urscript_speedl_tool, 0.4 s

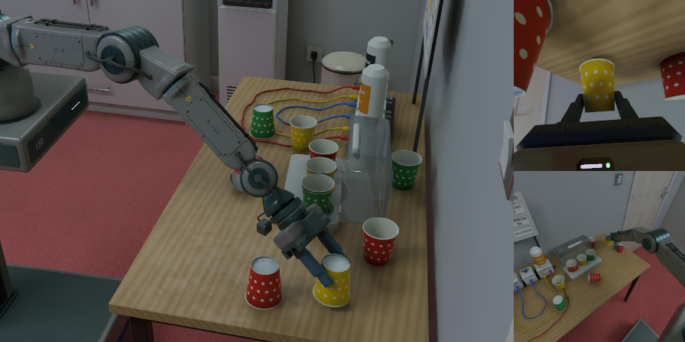R 160 780 897, 64 62 -44, 57 0 82, 56. Base. Camera 856, 1 53 85, 100 -2 0

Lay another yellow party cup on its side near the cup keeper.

speedl(in_tool([-0.002, 0.022, -0.101, 0.23, 0.50, 0.25]), a=5)
rq_move(130)
set_base([0.000, 0.000, 0.000])
